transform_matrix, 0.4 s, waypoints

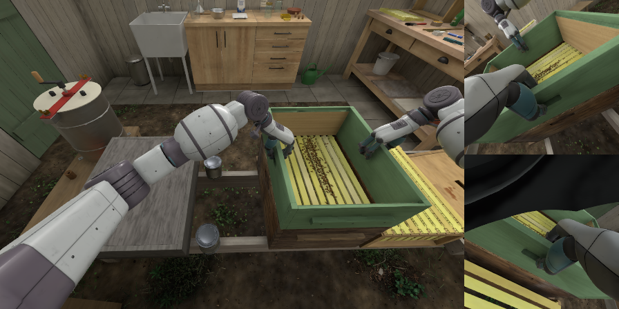R 695 -570 861, 0 0 -100, -3 100 0, 12, tips 22 47 152, 31 79 154, 6 79 154. L 686 -176 862, 0 1 -100, -3 100 1, 14, tips 21 -45 152, 28 -78 155, 5 -79 153. Base. Head 0 49. Camera 203 0 1419, 66 0 -75, 0 -100 0
right matrix: -1.000 -0.027 -0.001 0.695 -0.027 1.000 0.003 -0.570 0.001 0.004 -1.000 0.861; gripper: 0.012; thumb: 0.022 0.047 0.152; index: 0.031 0.079 0.154; middle: 0.006 0.079 0.154
left matrix: -1.000 -0.030 -0.001 0.686 -0.030 0.999 0.013 -0.176 0.000 0.013 -1.000 0.862; gripper: 0.014; thumb: 0.021 -0.045 0.152; index: 0.028 -0.078 0.155; middle: 0.005 -0.079 0.153
base: 0.000 0.000 0.000
head: 0.000 0.851

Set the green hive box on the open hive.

right matrix: -1.000 -0.019 -0.001 0.695 -0.019 1.000 -0.002 -0.569 0.001 -0.002 -1.000 0.933; gripper: 0.054; thumb: 0.021 0.022 0.152; index: 0.030 0.097 0.154; middle: 0.006 0.097 0.154
left matrix: -0.999 -0.031 0.006 0.685 -0.031 1.000 0.002 -0.176 -0.006 0.001 -1.000 0.929; gripper: 0.053; thumb: 0.021 -0.021 0.154; index: 0.030 -0.096 0.155; middle: 0.005 -0.099 0.155
base: 0.000 0.000 -0.001
